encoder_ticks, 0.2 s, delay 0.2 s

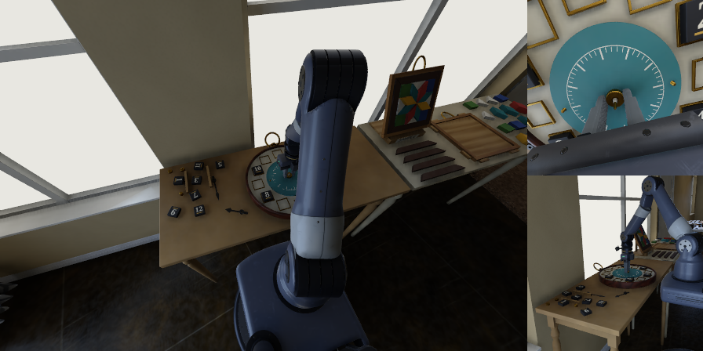R joints 18 44 98 1 38 160, 453 -128 51, 0 1 -100, 1 -100 -1, 27. Torso joints 516. Base. Camera 10 131 734, 56 -18 -81, -30 -95 0
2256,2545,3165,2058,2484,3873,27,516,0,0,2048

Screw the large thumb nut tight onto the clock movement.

2256,2542,3167,2058,2484,3941,0,516,0,0,2048
